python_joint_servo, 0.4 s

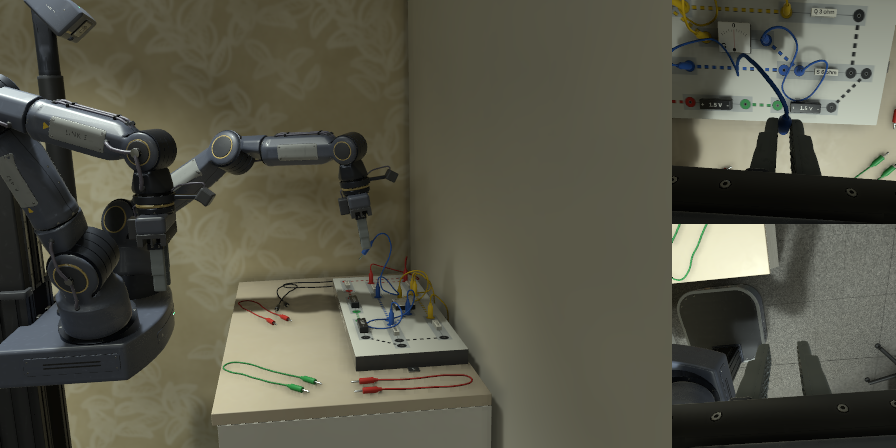R joints 11 -18 -13 115 -23 75 -18, 248 -391 1066, 0 0 -100, 0 -100 0, 25. L joints -25 66 7 32 -27 85 27, 645 -28 1027, 14 0 -99, -4 -100 0, 11. Torso joints 511. Base. Camera 463 -1474 1371, 8 98 -20, 100 -9 -3
right.servo_j([0.189, -0.308, -0.222, 2.012, -0.403, 1.303, -0.321])
right.gripper.move(0.025)
left.servo_j([-0.436, 1.149, 0.115, 0.554, -0.478, 1.483, 0.468])
left.gripper.move(0.011)
torso.move(0.511)
base.move(0.000, 0.000, 0.000)

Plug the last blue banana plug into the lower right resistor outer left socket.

left.servo_j([-0.375, 1.117, 0.124, 0.734, -0.541, 1.092, 0.305])
left.gripper.move(0.000)
